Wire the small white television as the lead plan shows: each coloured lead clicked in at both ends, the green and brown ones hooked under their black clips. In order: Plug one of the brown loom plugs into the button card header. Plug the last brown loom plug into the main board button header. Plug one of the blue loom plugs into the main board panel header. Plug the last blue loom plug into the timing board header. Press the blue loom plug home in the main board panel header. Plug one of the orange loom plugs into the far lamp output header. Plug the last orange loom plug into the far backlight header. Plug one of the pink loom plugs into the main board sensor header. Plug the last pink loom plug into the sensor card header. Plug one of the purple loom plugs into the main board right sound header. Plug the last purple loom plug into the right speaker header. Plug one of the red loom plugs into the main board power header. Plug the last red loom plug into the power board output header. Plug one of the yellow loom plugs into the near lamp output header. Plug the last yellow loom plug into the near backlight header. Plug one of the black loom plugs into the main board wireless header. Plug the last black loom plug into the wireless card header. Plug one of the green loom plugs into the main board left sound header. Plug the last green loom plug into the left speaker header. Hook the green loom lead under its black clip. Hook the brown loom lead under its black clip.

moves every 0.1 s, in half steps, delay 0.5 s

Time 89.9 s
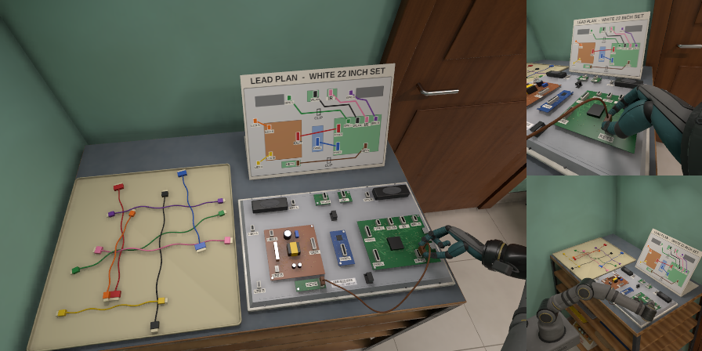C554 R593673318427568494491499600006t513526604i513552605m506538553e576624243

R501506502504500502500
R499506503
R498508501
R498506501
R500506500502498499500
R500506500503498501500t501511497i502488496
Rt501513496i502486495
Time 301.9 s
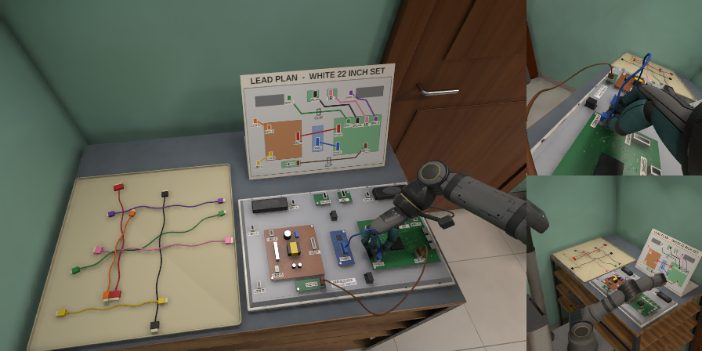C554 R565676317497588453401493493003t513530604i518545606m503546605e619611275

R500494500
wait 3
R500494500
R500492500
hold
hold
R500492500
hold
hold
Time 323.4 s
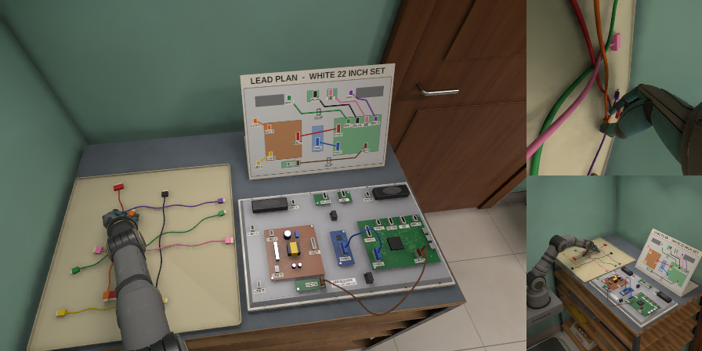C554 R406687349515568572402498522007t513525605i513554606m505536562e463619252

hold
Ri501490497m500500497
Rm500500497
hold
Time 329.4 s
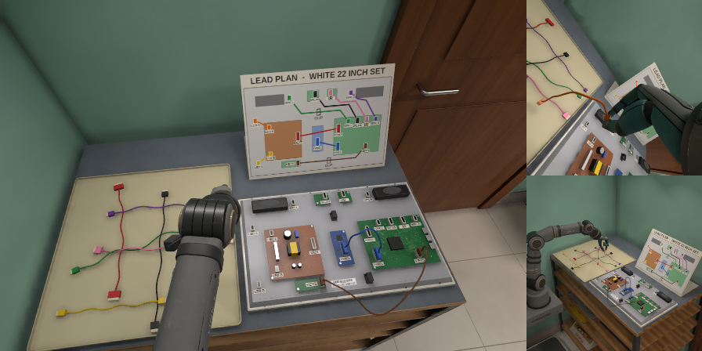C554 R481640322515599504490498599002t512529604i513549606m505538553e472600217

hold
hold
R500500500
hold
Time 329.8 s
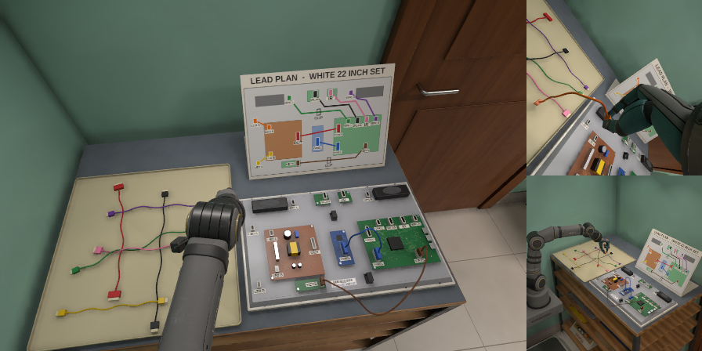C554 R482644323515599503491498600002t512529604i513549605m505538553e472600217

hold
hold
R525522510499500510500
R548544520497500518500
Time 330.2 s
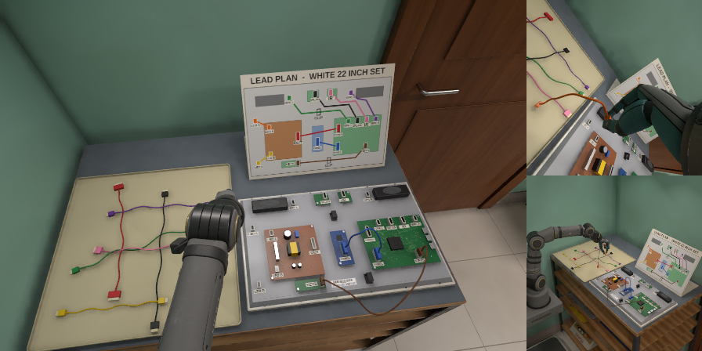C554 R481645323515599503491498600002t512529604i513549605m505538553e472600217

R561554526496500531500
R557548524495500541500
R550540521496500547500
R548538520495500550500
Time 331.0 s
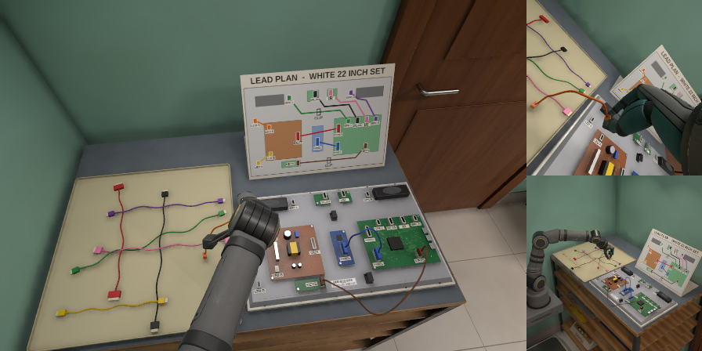C554 R490654326494600500491499600002t512529604i513549605m505538553e472602227

R543540516494500551500
R543540516495502550500e553556564
R534544514496502540500
R525544510497500530500
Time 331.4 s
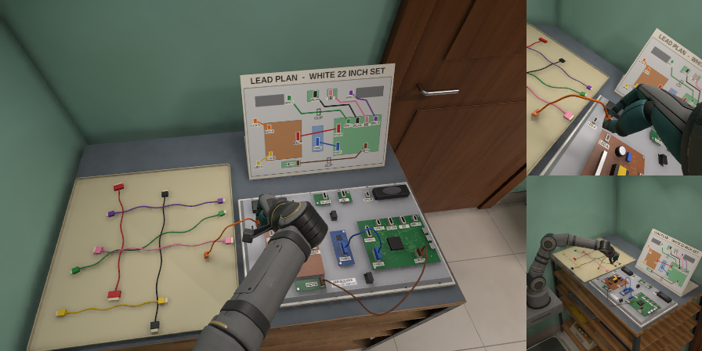C554 R496659329469595497491500600002t512529604i513549605m505538553e475606236

R513542506
R506536501
hold
R500512500
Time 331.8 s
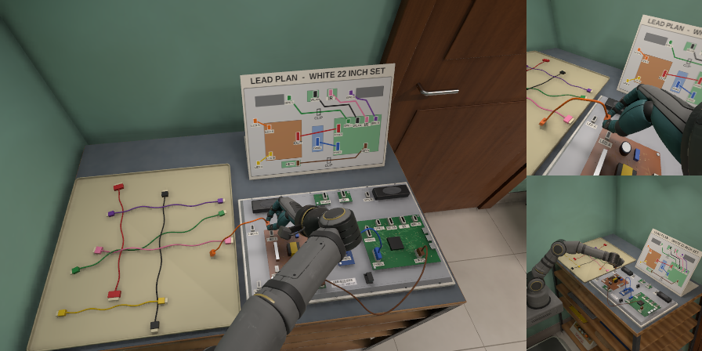C554 R503666332441581494492501600002t512529604i513549605m505538553e485616249

hold
R500500500
hold
hold
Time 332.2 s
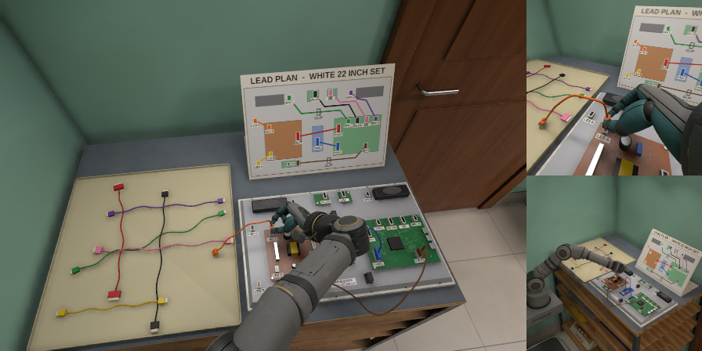C554 R504672332436576494491501600002t512529604i513549605m505538553e488620252

hold
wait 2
R501502497506508506500
R500506496509514511500
R499506494509514511500
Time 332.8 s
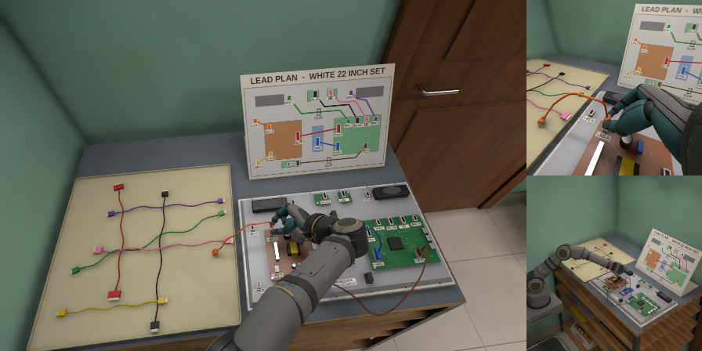C554 R504672332436577494491501600002t512529604i513549605m505538553e488620252

hold
hold
hold
hold
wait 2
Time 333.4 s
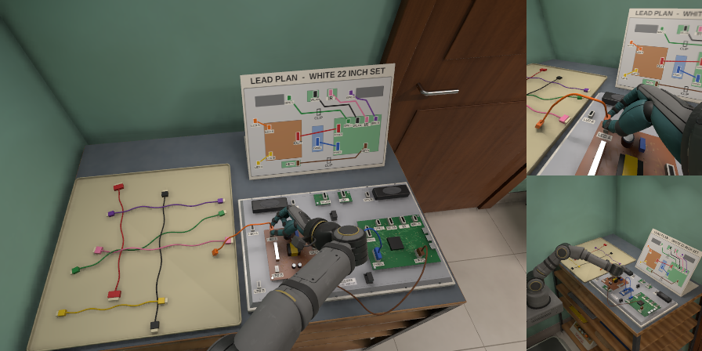C554 R504673332433574500497497600002t512529604i513549605m505538553e488618251

hold
R503500501
R503502501498500501500
R503504501
R500506500
R500506500501500502500
R499506498
R500506500503498501500
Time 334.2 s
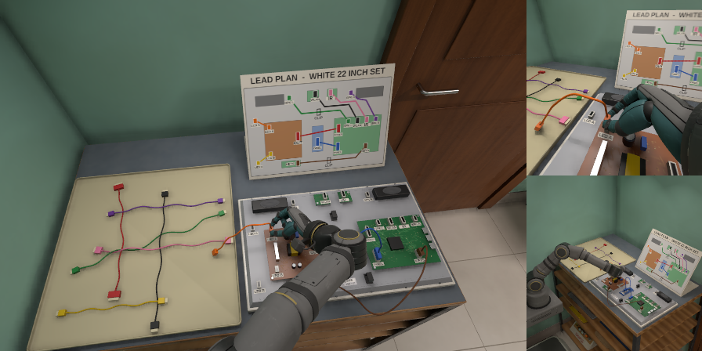C554 R504673332432573502498496600002t512529604i513549605m505538553e488618250

R500506500
R500506500
hold
hold
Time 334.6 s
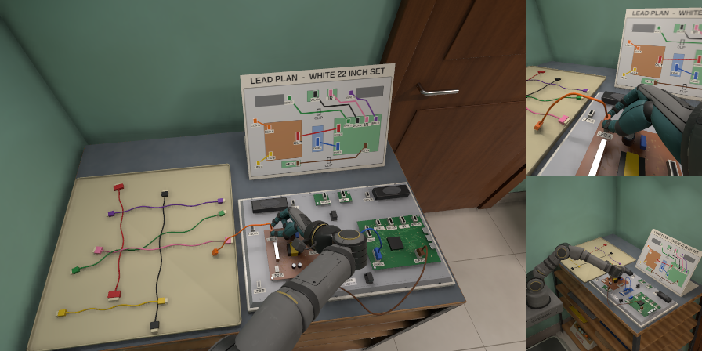C554 R504674332431573501498496600002t512529604i513549605m505538553e488618251

R497504499502500499500t502515494i502485494
R497506499503498501500t503523490i504478489
R497508499t503524489i505477488
R499510498504496500500
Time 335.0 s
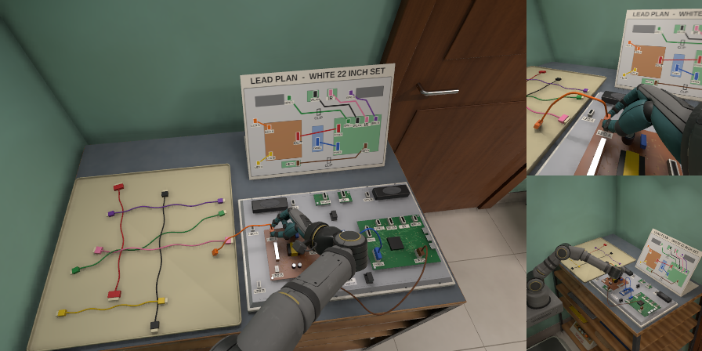C554 R504674332431573502497495600002t513529604i513549605m505538553e489619251

hold
hold
R498508501500500500500
hold
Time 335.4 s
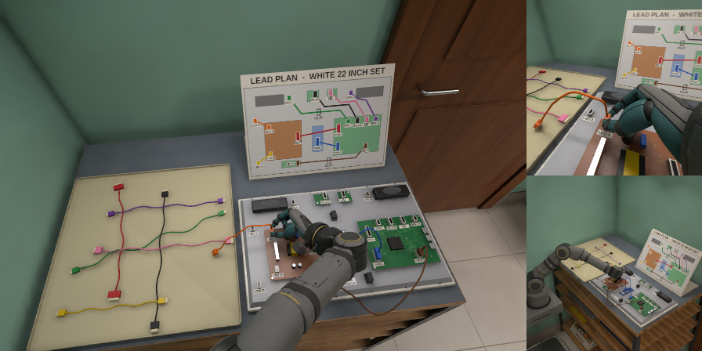C554 R504675331431573502497494600001t514530604i513549605m505538553e489619251

hold
hold
hold
Rt500522490i505476488
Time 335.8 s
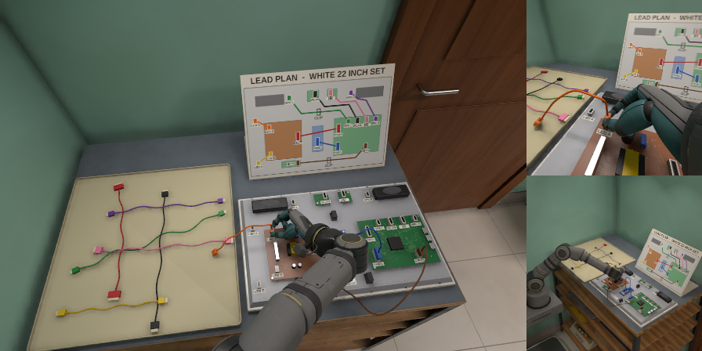C554 R505675331431573503496492600001t514530604i513550605m505538553e489619251

hold
hold
R497500502493502500500t499519492i504479491
R497494502490506499500t499517493i504481492
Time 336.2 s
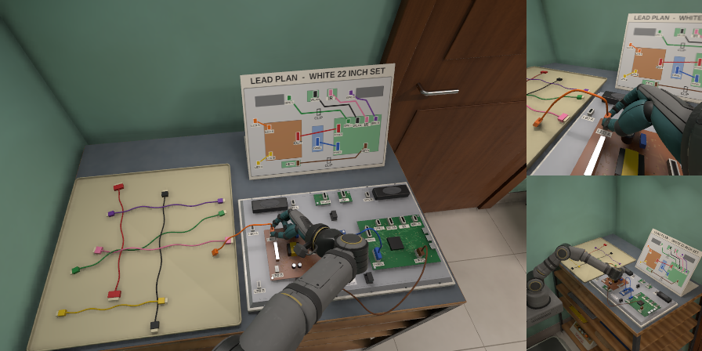C554 R505675331431573503496492600001t515531604i513550605m505538553e489619251

R497488502t499515494i503483493
R498486501494504501500t499514495i503484494
R500488500t500513495
R500494500498500501500t501513496i503485495
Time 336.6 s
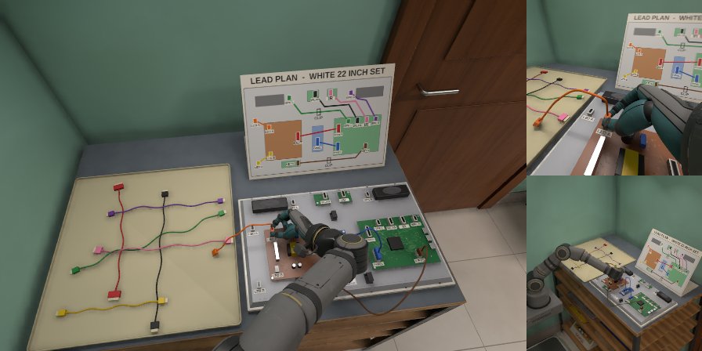C554 R505675331431573503496492600001t515530604i513549605m505538553e489619251

Rt501512496i502486495
hold
Rt502513496i501487495
hold
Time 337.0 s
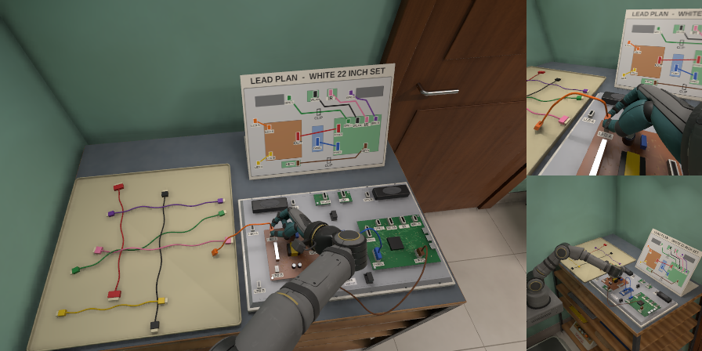C554 R504673332431573502499496600001t512530604i513550605m505538553e488618250

hold
Ri502488495
hold
hold
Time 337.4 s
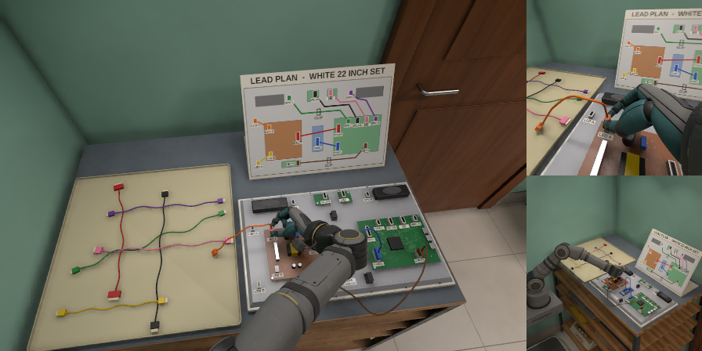C554 R504673331431572501498497600002t512529604i513549605m505538553e488618250

R501500502496502500500
R499502503492504502500
R499506503
R498508501
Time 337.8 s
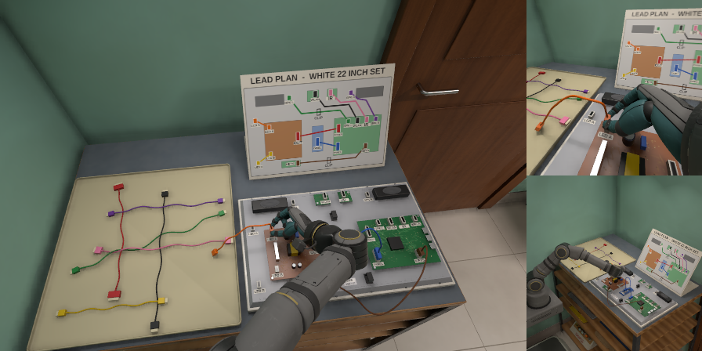C554 R504673331431572501498497600002t512529604i513549605m505538553e488618250

R500508500
R500506500
R500506500502498499500
hold
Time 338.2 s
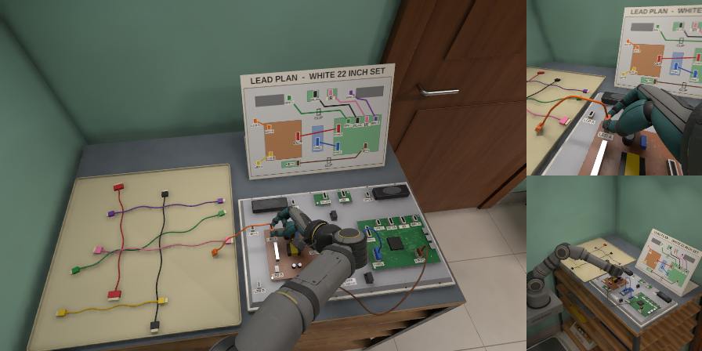C554 R504673332431572500500499600002t512529604i513549605m505538553e488618251

R500504500503498501500
hold
hold
hold
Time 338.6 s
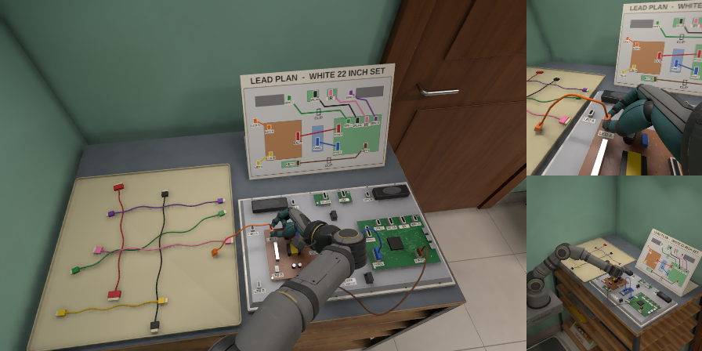C554 R504674332430572500500500600002t512529604i513549605m505538553e488619251

R499504498t502515494i502486494
R499506498502498499500t503523490i504479490
R499508498t503524489i504477489
R499510498504498500500
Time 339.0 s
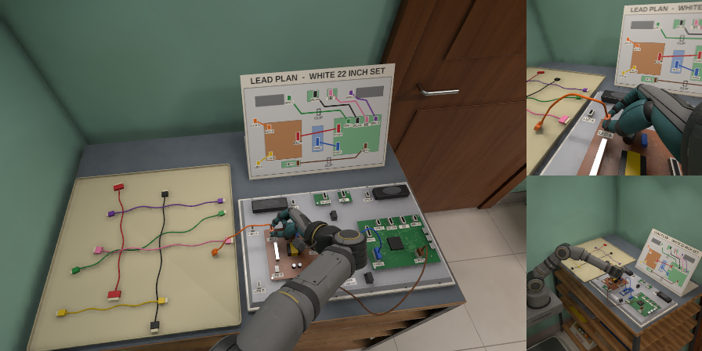C554 R504674332430572501499499600002t513529604i513549605m505538553e489619251

Ri504477489
hold
hold
hold
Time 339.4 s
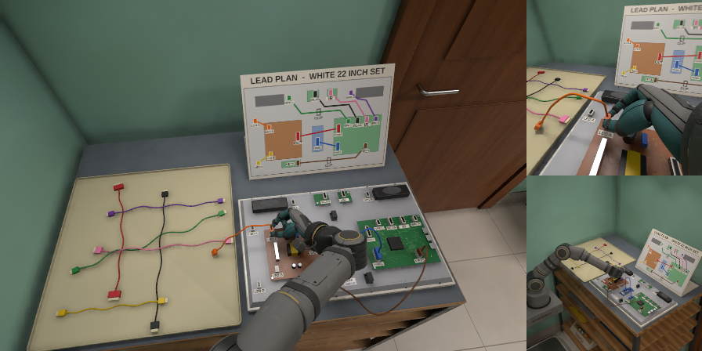C554 R504675332430572501499498600001t513530604i514549605m505538553e489619251

hold
hold
hold
R497506502496498498500
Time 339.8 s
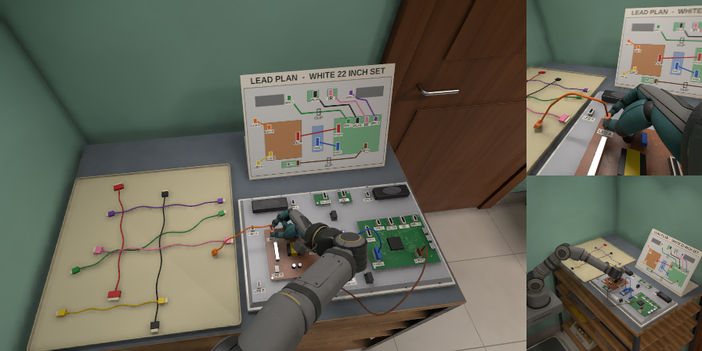C554 R504675331430572502498496600001t513530604i514549605m505538553e489619251

R497506502495498496500
R497508502498498497500
R498512501501498497500
R497512499502498499500
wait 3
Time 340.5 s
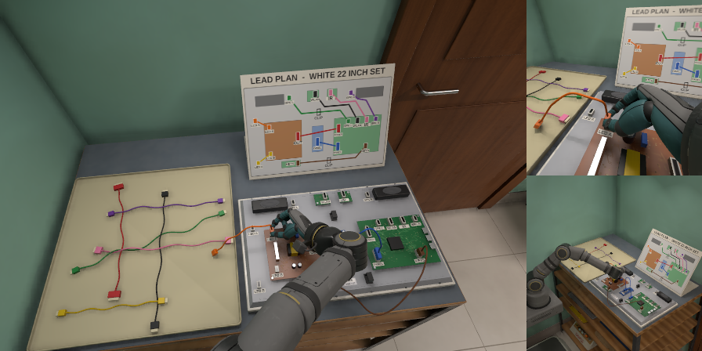C554 R504675331431572500498497600001t513530604i514549605m505538553e489619251

hold
hold
hold
R498502501494504501500t502520492i504479491
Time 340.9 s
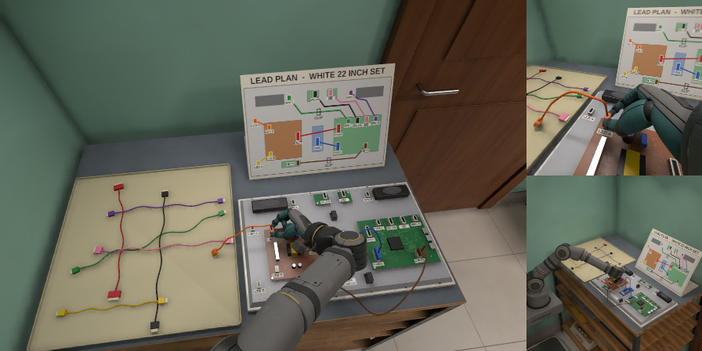C554 R504675331432573501497496600001t514530604i514549605m505538553e489619251

R499494503490508504500t502517493i503482492
R499490503t501515494i503483493
R499486503494504501500t501514495i503484494
R500488500t501514495i503485494
R500492500t501513496i502486495
hold
Rt502513496i502487495
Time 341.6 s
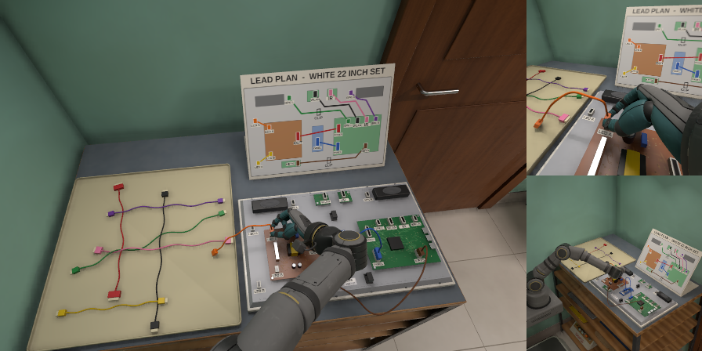C554 R504675331431572501499498600001t513530604i513550605m505538553e489619251

hold
hold
hold
Ri501488496
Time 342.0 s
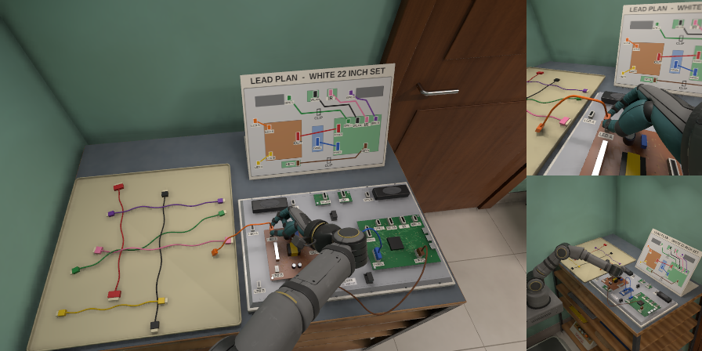C554 R504673332430572500500500600002t513529604i514549605m505538553e488618251

hold
Rt502513496
hold
hold
